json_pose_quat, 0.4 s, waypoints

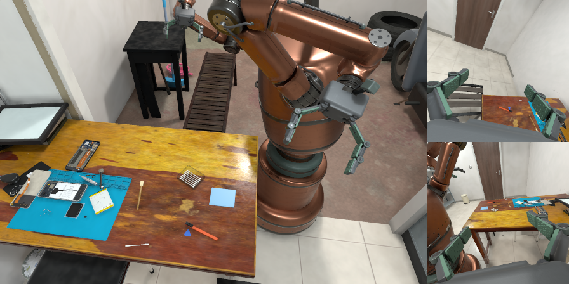R 604 -125 291, -12 96 -27, 98 15 13, 138. L 136 611 385, 37 83 -42, 93 -29 24, 138. Camera 317 1023 842, 9 -68 -72, -99 -13 0
{"right": {"position": [0.604, -0.125, 0.291], "rotation": [0.424, -0.487, -0.630, -0.431], "gripper": 0.138}, "left": {"position": [0.136, 0.611, 0.385], "rotation": [0.234, -0.639, -0.549, -0.487], "gripper": 0.138}}

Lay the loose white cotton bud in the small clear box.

{"right": {"position": [0.605, -0.125, 0.291]}, "left": {"position": [0.191, 0.633, 0.383], "rotation": [0.213, -0.679, -0.511, -0.482], "gripper": 0.087}}
